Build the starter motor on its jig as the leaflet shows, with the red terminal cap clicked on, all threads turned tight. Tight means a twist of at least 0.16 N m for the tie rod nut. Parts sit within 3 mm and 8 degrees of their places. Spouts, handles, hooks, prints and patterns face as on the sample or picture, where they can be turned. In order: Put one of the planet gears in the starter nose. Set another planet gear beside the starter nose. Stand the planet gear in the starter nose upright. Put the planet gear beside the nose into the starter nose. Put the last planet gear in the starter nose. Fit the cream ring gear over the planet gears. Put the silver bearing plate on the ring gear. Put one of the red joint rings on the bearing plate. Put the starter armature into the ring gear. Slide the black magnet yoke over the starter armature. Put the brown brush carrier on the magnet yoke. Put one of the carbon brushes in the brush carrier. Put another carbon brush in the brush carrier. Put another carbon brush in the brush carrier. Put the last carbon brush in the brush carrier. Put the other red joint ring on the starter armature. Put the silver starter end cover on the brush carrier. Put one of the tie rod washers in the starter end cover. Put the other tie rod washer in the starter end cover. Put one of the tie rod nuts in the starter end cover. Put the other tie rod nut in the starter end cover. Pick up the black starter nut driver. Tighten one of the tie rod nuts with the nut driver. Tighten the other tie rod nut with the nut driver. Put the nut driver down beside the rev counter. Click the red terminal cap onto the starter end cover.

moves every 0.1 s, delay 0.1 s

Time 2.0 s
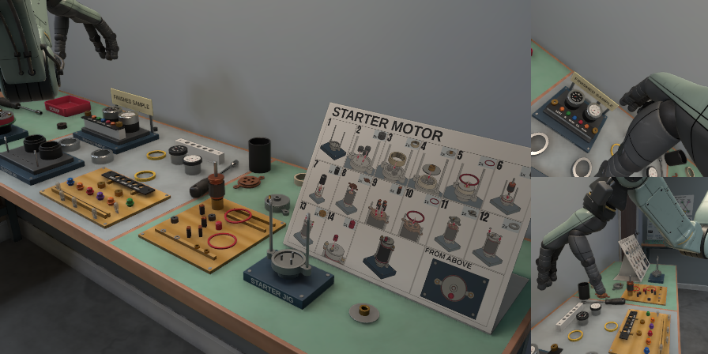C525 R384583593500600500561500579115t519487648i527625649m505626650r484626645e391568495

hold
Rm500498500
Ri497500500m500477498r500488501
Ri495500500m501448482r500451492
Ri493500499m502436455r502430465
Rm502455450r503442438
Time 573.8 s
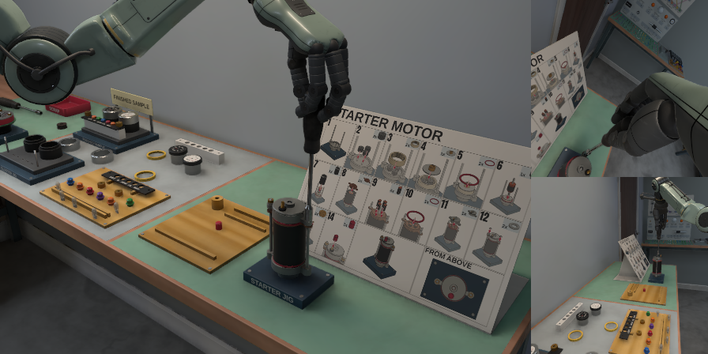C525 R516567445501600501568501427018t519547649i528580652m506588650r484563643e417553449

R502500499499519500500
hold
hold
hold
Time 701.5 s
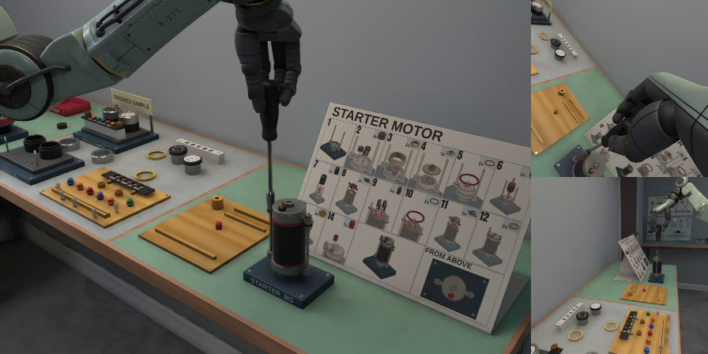C525 R497567453500600500531500595022t518543648i527580650m505588650r484563643e419552430

Rt500506499i500497500
Rt501508499i500497500m500496501
Rt501510498i500497500m500496500
Rt501512497m500495499
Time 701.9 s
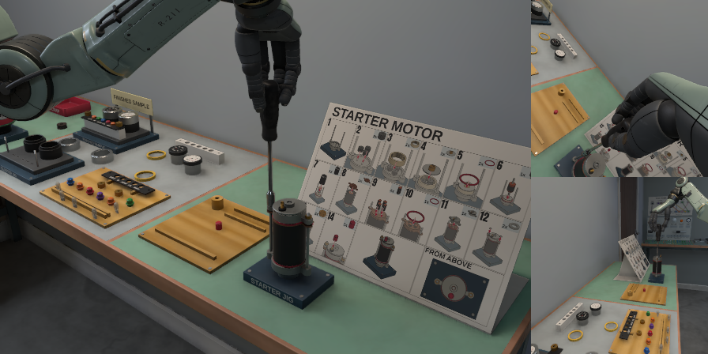C525 R497567453500600500531500595019t518545649i528579651m505588651r484563643e419552430

Rm500494498
Rt501509497i499497500
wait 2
R500501501500510500500
R500501503500522500500
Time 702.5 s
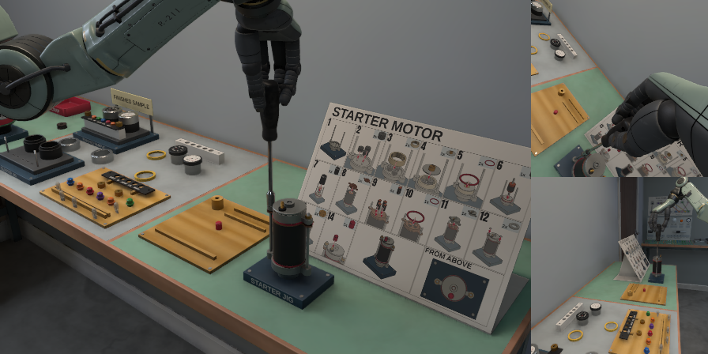C525 R497567453500600500533500594019t518545649i527579651m505587651r484563643e419552430

R499501504500533500500
R499501505499540500500
R500501506499543500500
R502501507500545500500
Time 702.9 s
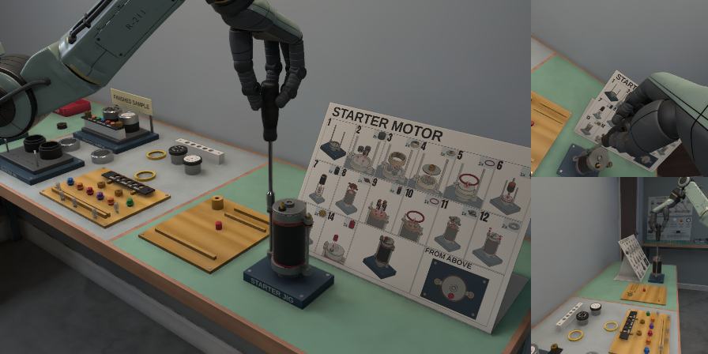C525 R497567455499600500581500559019t518545649i527579651m505587651r484563643e408562435

R504501506500545500500
R504501505499545500500
R504501504499545500500
R505501503499545500500
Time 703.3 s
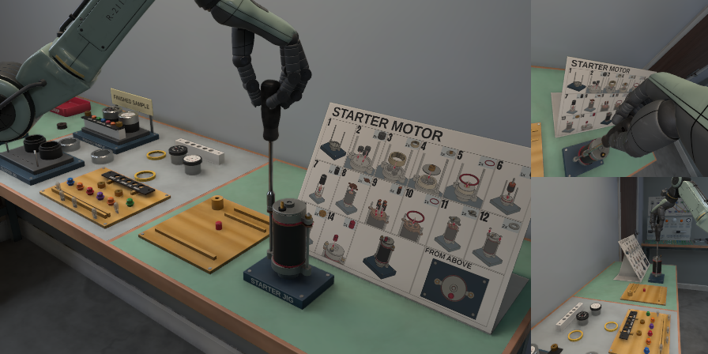C525 R499567457500600501600500495019t518545649i527579651m505587651r484563643e403565445

R506501502499545500500
R507501501499545500500
R506501501499544501500
R505500500499537501500
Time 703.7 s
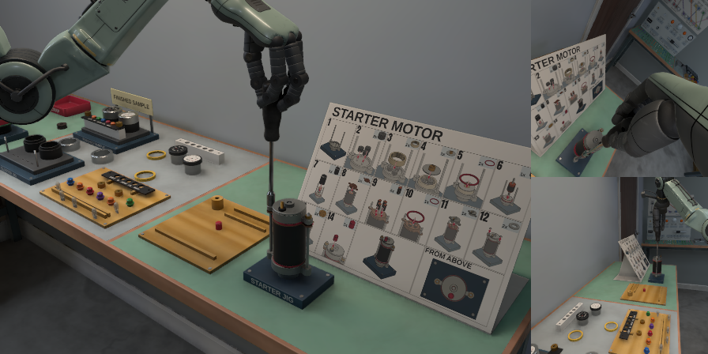C525 R501567457500600501574501433019t518545649i527579651m505587651r484563643e408559455

R503500500499526500500
R501500500499513500500
hold
hold
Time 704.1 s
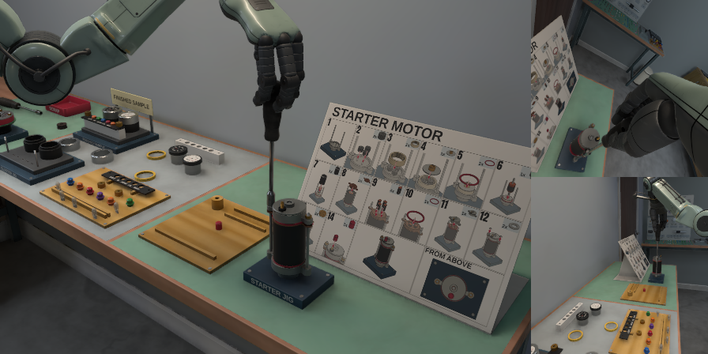C525 R502567457500600500556500417019t518545649i527579651m505587651r484563643e412556458

R500500500500500500500
Rt500495499i500503500m500503500
Rt501497499i500504500m500504500
Ri500504500m500505500
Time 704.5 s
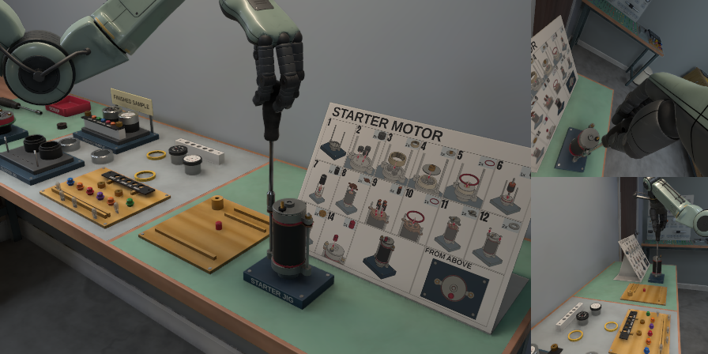C525 R502567457500600500556500417024t518543648i527581651m505590651r484563643e412556458

Rt500496500i500501500m500502500
R500500499t499497501m500499500
Rt499499500i500499499
Rt499501500i500500499m501498499
hold
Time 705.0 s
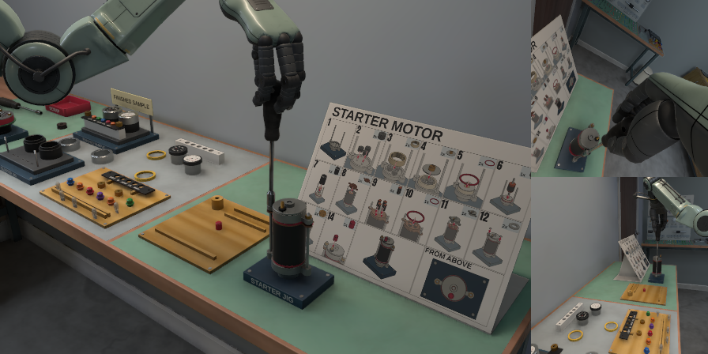C525 R502567457500600500556500417027t517540648i527582650m505590651r484563643e412556458

hold
hold
R499500501500490500500
R497500501500478500500
R495500500500467500500
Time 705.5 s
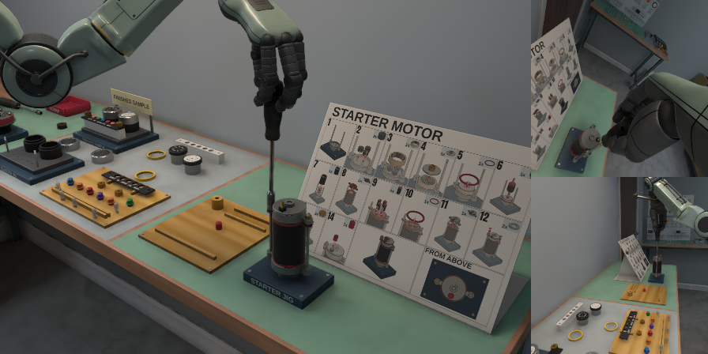C525 R502567458500600500565500424026t517541648i527582650m506589650r484563643e411557457

R494500499500458500500
R494500498500455500500
R494500498501455500500
R495500497501456500500
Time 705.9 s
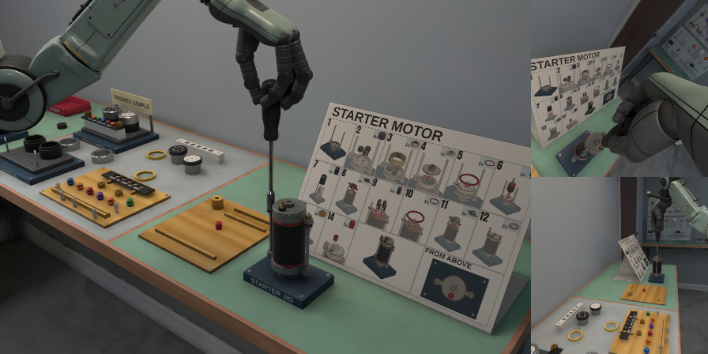C525 R499567457500600499597500476026t517541648i527582650m506590650r484563643e404563449

R495500496501456500500
R496501496501455500500
R497500495501455500500
R497500494501456501500
